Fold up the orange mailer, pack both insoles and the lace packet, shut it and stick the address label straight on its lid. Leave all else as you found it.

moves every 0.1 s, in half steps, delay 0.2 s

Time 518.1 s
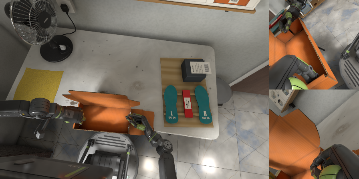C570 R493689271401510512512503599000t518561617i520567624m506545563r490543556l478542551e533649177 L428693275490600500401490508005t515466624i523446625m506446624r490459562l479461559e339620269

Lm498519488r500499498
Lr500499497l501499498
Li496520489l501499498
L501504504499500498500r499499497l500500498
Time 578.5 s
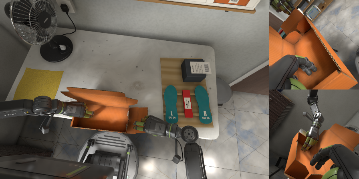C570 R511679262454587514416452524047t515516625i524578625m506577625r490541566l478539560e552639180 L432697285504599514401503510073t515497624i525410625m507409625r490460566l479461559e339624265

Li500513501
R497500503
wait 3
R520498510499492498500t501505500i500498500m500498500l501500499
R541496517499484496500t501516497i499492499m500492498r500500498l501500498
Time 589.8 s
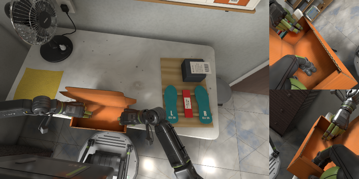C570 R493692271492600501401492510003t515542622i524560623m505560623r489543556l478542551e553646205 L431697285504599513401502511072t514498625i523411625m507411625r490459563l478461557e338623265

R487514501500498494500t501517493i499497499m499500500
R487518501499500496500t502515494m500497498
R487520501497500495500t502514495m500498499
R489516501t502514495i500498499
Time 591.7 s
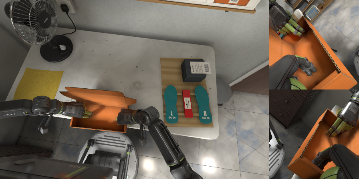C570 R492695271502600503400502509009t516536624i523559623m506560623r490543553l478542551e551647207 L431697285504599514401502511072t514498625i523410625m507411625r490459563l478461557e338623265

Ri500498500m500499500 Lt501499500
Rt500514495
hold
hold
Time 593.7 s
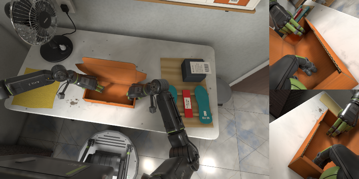C570 R505695305503600503401502513006t516539624i523559624m506560623r490543555l478542551e548647232 L445697321506599513401504515072t515499625i524412625m507411625r490459563l478461557e359626284

R496500499t500513496 L498496499
R496500499498500501500t500506498i500499500 L494482500t500483500i499506500m499507499
R496498499t500499500i500501500m500501500 L492468500499500502500t502462495i499518499m499517497r500500498l501499499
R497492497t500497500i500502500m500503500 L489462495498500501500t503452490i498523498m499522496r500500497l501499498
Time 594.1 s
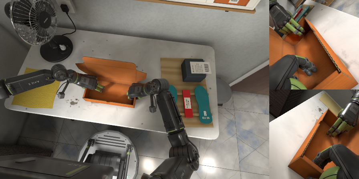C570 R505695305503600503401502513006t516539624i523560624m506560623r490543555l478542551e548647233 L444696322505599513401503515068t515496625i524412626m507412625r490459563l478461557e358625284

R495478497t500496500i500505500m500505500 L489464487496500501500t503458489l501499498
R495482497499500502500t500488499i500512501m500512501r500498502l500499501 L497476489t505454480i498523493m500522494r500499497l500500498
Rt500487499i501509501m500509502r500498506l501498505 Lt499503500i502492501m501493504r500501503l500501502
Rt500487498i501507501r500499505l500499503 Lt498506500
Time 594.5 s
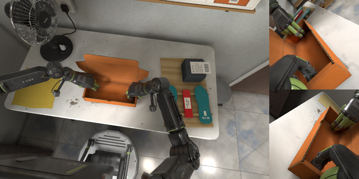C570 R505692305502600503401502513021t515529625i523565624m506565623r490543556l478542551e548646233 L441690320503599511401501516025t517476624i522437623m506436621r489456562l479460555e355622284

Rt500492498m500502501r500499505l501498505 Lt496509501r501504503
R499498498t500499500r500499506l501499504 L497498497499498498500r501502502l500500502
Rt500503501i500501500l501499504 L497500497t499501500
Rm500501500r500499503 Lt500499500l500500502
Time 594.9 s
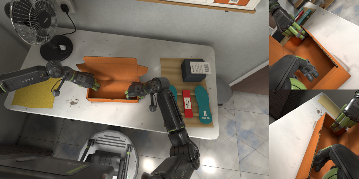C570 R504693305502600502401502513040t515517623i524572625m506572625r490541562l479539557e548646233 L442689320504599511401502515043t515483624i524425625m507425625r490459566l479461557e355621284

Rt500503501r500500501l500500501 L501498498
R501490498t500502500 L497490495
R499466496 L487476486496500501500
R497446495498502501500 L477462477489498503500
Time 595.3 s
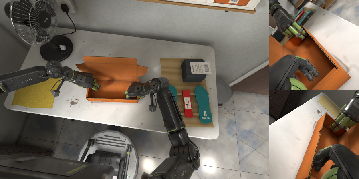C570 R504692305502600502401502513037t515520625i524572625m506573625r490540566l479539559e548646233 L442689320504599510401503515042t514482624i524425625m507425625r491459566l478461559e355621284

R489438495497502503500 L472452472484496504500
R469454500497504503500 L467456475483492502500
R439490513499508502500 L460472487485484494500
R417522523499512502500 L458488501485478488500
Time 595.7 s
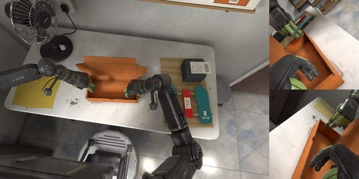C570 R501681305500600501401500515037t515521624i524572625m506573625r490540566l479539559e550644235 L436680315502600500401502511042t514482624i524425625m507425625r491459566l478461559e348616282

R410536526500514500500 L459494508484474483500
R415542523500516500500 L463492513486474484500
R423548519500516500500 L470492513487474486500
R439544513500514500500 L474490514487474486500
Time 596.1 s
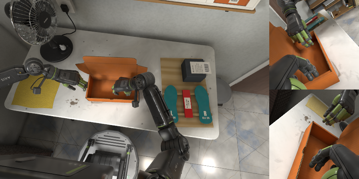C570 R482688310500600500403500525037t515521624i524572625m506573625r490540566l479539559e538650240 L427678316514599490401514492042t514482624i524425625m507425625r491459566l478461559e341615275

R467524506 L474486518486474484500
R492506500 L476484520486474484500
L478484521484474483500
R502498499500500500500 L479484523484472483500
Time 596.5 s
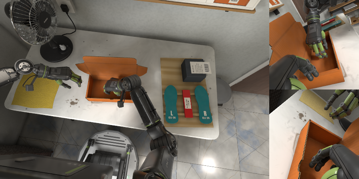C570 R474694312500600500405500531037t515521624i524572625m506573625r490540566l479539559e531652241 L422675320529595484407523471042t514482624i524425625m507425625r491459566l478461559e336615270

L483484526484472483500
L484484529484472483500
L486484529484472483500
L489484532484472483500
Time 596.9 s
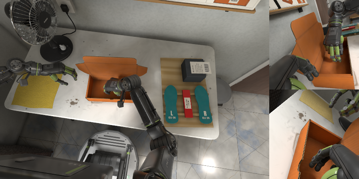C570 R474694312500600500405501531037t515521624i524572625m506573625r490540566l479539559e531652241 L418672326545587480419530449042t514482624i524425625m507425625r491459566l478461559e334616267

L493488533484472483500
L497490534484474483500
L499492533484474483500
L501492533482472483500
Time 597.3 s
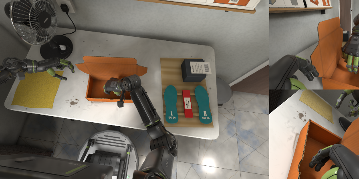C570 R474694312500600500405500531037t515521624i524572625m506573625r490540566l479539559e531652241 L416669334560578481436532430042t514482624i524425625m507425625r491459566l478461559e335618266

L505496535482472483500
L510498534482474483500
L515502531482474483500
L521504530484474483500
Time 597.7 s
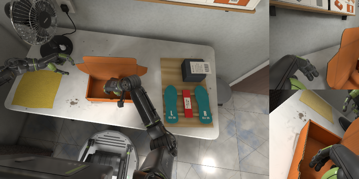C570 R474694312500600500405500531037t515521624i524572625m506573625r490540566l479539559e531652241 L417668342573566484457528414042t514482624i524425625m507425625r491459566l478461559e337621266

L526508528482474483500
L533508523482474483500
L540510519482474483500
L538510512485478486500
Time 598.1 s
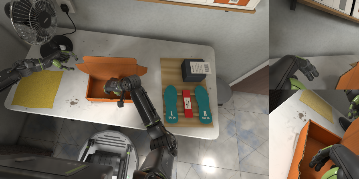C570 R474694312500600500405500531037t515521624i524572625m506573625r490540566l479539559e531652241 L423669349584553492478520404042t514482624i524425625m507425625r491459566l478461559e342626268

L522506504492488492500
hold
hold
hold
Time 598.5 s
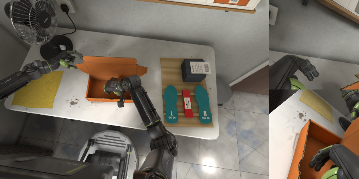C570 R474694312500600500405500531037t515521624i524572625m506573625r490540566l479539559e531652241 L428671351589546497490514401042t514482624i524425625m507425625r491459566l478461559e345629268

hold
R503498497 L501496496
hold
R503498497 L503496497
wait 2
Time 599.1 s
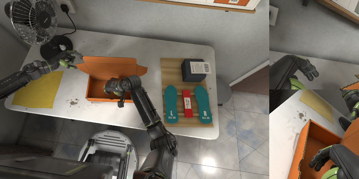C570 R474694312500600500405500531037t515521624i524572625m506573625r490540566l479539559e531652241 L428671351589546497489514402042t514482624i524425625m507425625r491459566l478461559e344629268

R508506510500492500500
R515516523500486500500
R513518522500486500500
R507516512502492501500
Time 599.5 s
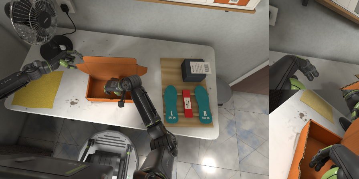C570 R475695314500600500404501528037t515521624i524572625m506573625r490540566l479539559e531651244 L428671350589546497489514402042t514482624i524425625m507425625r491459566l478461559e344629268

R503514505502496501500
R502512501
Rt498501500 L501498498
R503514497
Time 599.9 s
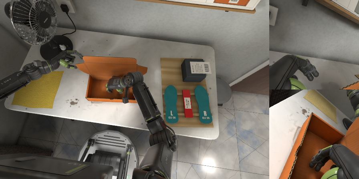C570 R476698316500600500402500522037t517520624i524572625m506573625r490540566l479539559e530650246 L428670350589546497489514402042t514482624i524425625m507425625r491459566l478461559e344629268

Rt497500500
Rt498502500i500499500m500499500r500500499l500500499
Rr500501498l500500498 L503498497500498500500
L515498483500490500500
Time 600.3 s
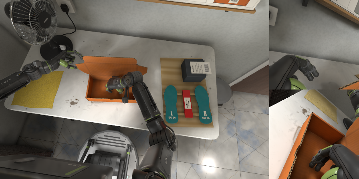C570 R476698317501600500402501522037t517520624i524572625m506573625r490540566l479539559e530650246 L428671350589546497489514402042t514482624i524425625m507425625r491459566l478461559e345629268

Rr500501498 L525498467500482500500
L523498454
L515496450500502500500t501500500
L518496455500508500500t502501500
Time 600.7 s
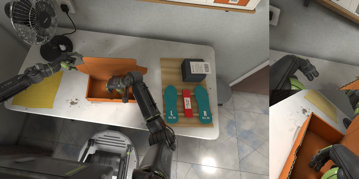C570 R476698317501600500402501522037t517520624i524572625m506572625r490541563l478539557e530650247 L431671346589546504498514401041t514481624i524425625m507425625r491459566l478461559e342630264

L527498460500512500500
L540498467500514500500t504505501
L550496476500514500500t504508501
L554496490500514500500t505509501
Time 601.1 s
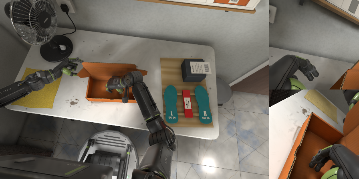C570 R476698317501600500402501522037t518520624i524572625m506572625r490541563l478539557e530650247 L435671338588547499492514401036t512476623i524425625m507425625r491459566l478461559e341629263

L551498501500514500500t505507501
L532498504
L514498502
hold
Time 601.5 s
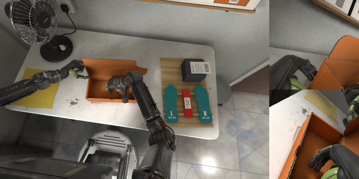C570 R476698317501600500402501522037t518520624i524572625m506572625r490541563l478539557e530650246 L445670336588547490482514403045t516485625i524425625m507425625r491459566l478461559e346629269

Lt501498500
Lt499499500i500504501m500505500
hold
L504500499t498499500i500505500m500506500
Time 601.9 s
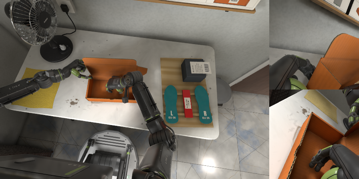C570 R476698317501600500402501522037t518520624i524572625m506572625r490541563l478539557e530650246 L445670336588547490482514403045t517486625i524425625m507426626r491459566l478461559e346629269

L506500500i500507500m500506500
Li500507500m500505500
L504500501i500506500m500506500
L506500502i500507500m500506500
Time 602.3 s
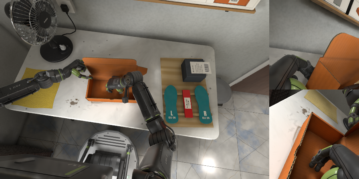C570 R476698317501600500402501522037t518520624i524572625m506572625r490541563l478539557e530650246 L446670336588547490482514403037t515486625i524433626m507433626r491459566l478461559e346629270

L506500500i500507500m500506500
Li500502500m500506500
L504502499m500506499
L506502500m500506500
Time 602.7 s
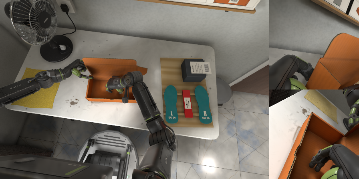C570 R476698317501600500402501522037t518520624i524572625m506572625r490541563l478539557e530650247 L446670336588547490482514403032t515486625i524439626m507440626r491459566l478461559e346629270

Lt500491499i499506499m500502499
Lt501482497i498510497m499505497r499500497l501500498
Lt502474495i498513496m499508495
Lt502476495i498512496m499510495l501499497
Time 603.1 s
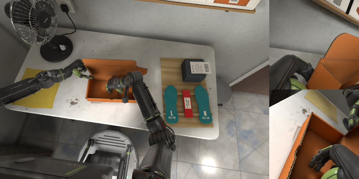C570 R476698317501600500402501522037t518520624i524572625m506572625r490541563l478539557e530650247 L447671336588547490482514403025t515482624i524441626m507443625r490459566l479461559e347630270

Li498514496m499512495r500500497
Lt500489497i498513495m499512495l501500498
Li498513496m499511496r500500497l500500498
Lt500489497i497512496m499511496r500500497l500500498
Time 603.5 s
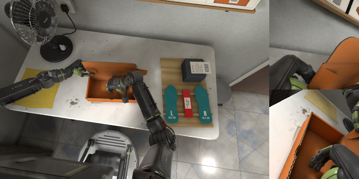C570 R477698317501600500402501522036t518521624i524572625m506572625r490541563l478539557e530650246 L447671337588547490482514403003t516467622i523448624m506450623r490459562l479460556e347630270

Lt500487496i496512496m500511495l500500498
Lt500485495r500499497l500499498
Lm503510495l500499498
Lr500499497l500499498
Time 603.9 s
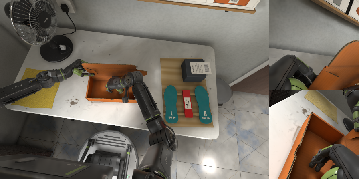C570 R477698317501600500402501522036t518521624i524572625m506572625r490541563l478539557e530650246 L447670337588546491482514403002t515468623i522451625m502452623r490459559l478460553e347630270

R501512496r500500499l501501499 Lt501488497i499508497r500500499
R501508496t498501500i499500500m500501500r500499500l501500500 L497502495t500496499i500503499m501502498r500500501l500500501
R503502497t497499500i500502500m500502500r500500502l501500501 L498502493t500501500i500499500m499499500
R503496497t497498500i500503500m500503500r500499503l500500502 L498502491t500503500i500497500m498497500r500500501
R501492496i500503500r500500502l500500502 L496500491t500505500i500495500m498496500
R501484496r500500502 L490500489t500517500i501475499m497476500r500501503l501502503
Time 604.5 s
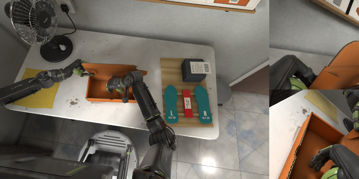C570 R477698317501600500402501522037t517521624i524573625m506573625r490541564l479539558e530650246 L447671336588546490482514403005t515470623i522449625m502450624r490459558l478459553e347630270

R501480496r500500501 L485498486t500522500i501473498m502471499r500501504l501501504
R501478498 L483496485t500522500i499472497m504475500r500500504l500500503
R501480498 L481496487t500509500i500490500m505490501r500500504l500500503
R501486498 L474498487t500499500i500500501m504499501r500500502
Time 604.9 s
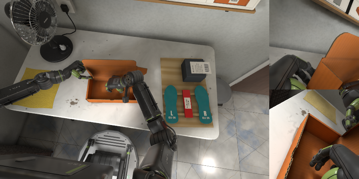C570 R477695316500600500402500522041t515519624i524575625m506575625r490540566l479539559e531650246 L445671334588547490482514403048t515488624i523425624m501426624r490460562l479460556e344629267

L468498487t500494501i501505502m502502501r500500502
R502496499 L464496488t500493501i501504501r500500502l500500501
R505492495499502502500 L465496484t500493500l500500501
R517478490502512509500 L470492471502502507500i500501500
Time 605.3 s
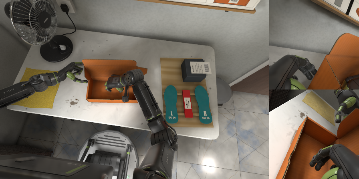C570 R477693316500600500402500522042t515519624i523575625m506575625r490540566l479539559e532649247 L438671332588547490482514403054t515491624i523421625m506422625r490460565l478460558e340628262

R529464485502520517500 L476486456505504514500
R536458483500526523500e524510450 L491484450504506518500l501500501
R538460483500528525500 L504490447506506518500
R541464486498530524500 L514492448506506518500
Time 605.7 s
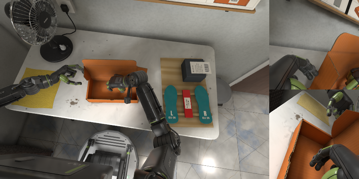C570 R480688315492600501406492533042t515519624i523575625m506575625r490540566l479539559e536651239 L432669325584553490479515403047t515485624i524422625m506422625r490460566l478460559e333620260

R542466489498528524500 L522496448506506518500
R546468491495528526500 L531498454506508518500
R549472494493528525500 L538500458507510520500
R556476500493528525500 L543500462507510520500
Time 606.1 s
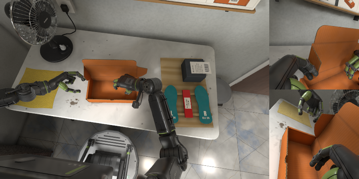C570 R488680312474596504418476552042t515519624i523575625m506575625r490540566l479539559e541652228 L435668314576564489473515405047t515485624i524422625m506422625r490460566l479461560e331610266

R560478501493526525500 L546502467505510520500
R565478505491526525500 L550502474505512520500e550472569
R568480510489526526500 L553502481507512520500
R570482517489524526500 L553502489507512520500
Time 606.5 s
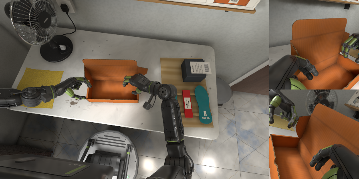C570 R500674312456590506437465570042t515519624i523575625m506575625r490540566l479539559e544652221 L445669306564575487464515408047t515485624i524422625m506422625r490460566l479461560e339604280

R569482520487524526500 L552504493507514520500
R568484524485522525500 L551506501507514520500
R565486528485522525500 L548508507507514520500
R559488534485522525500 L544512512507516520500e582462549
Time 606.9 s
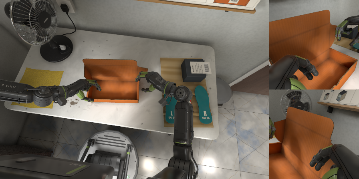C570 R515670317440580507460462583042t515519624i523575625m506575625r490540566l479539559e546650222 L456671304550585485452513413047t515485624i524422625m506422625r490460566l479461560e354598294

R553490541485522527500 L541518515507516520500e586460544
R540494546483520526500 L537526518507516520500e588470534
R526498548483520524500 L532532521507516520500e580476525
R510500546486516521500 L524534519506514516500e572488517
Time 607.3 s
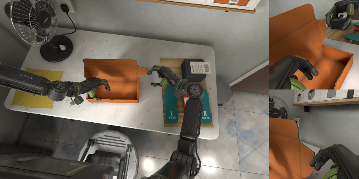C570 R527668325427567509482467593042t515519624i523575625m506575625r490540566l479539559e547648229 L466675308535593484441509420047t515485624i524422625m506422625r490460566l479461560e373591303

R497504543487514519500 L516536517505512514500
R485504541487512517500 L511538513505510512500
R477506541488512515500 L510542511505510512500e537524502
R468510543488512515500 L508548510505512512500e525536498
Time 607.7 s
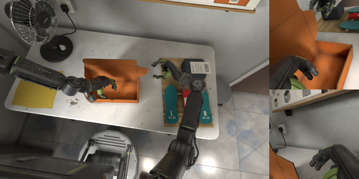C570 R529668336418555511498477597042t515519624i523575625m506575625r490540566l479539559e544647238 L471684312521597485432504427047t515485624i524422625m506422625r490460566l479461560e386589306

R464510542490510516500 L506548510503512511500e528538497
R475506524494506509500 L503530505502506507500
R492498506
R499498498
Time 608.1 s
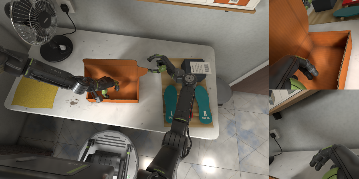C570 R522670345412546513507486599042t515519624i523575625m506575625r490540566l479539559e539647244 L472694314511598486426499433047t515485624i524422625m506422625r490460566l479461560e391596306

R499498498500500500500
hold
hold
hold
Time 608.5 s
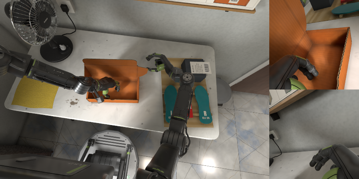C570 R522671346412546513508486599042t515519624i523575625m506575625r490540566l479539559e539646245 L472694314511599487426499433047t515485624i524422625m506422625r490460566l479461560e391596305

R499496498
L496498499
L494500498
hold
hold
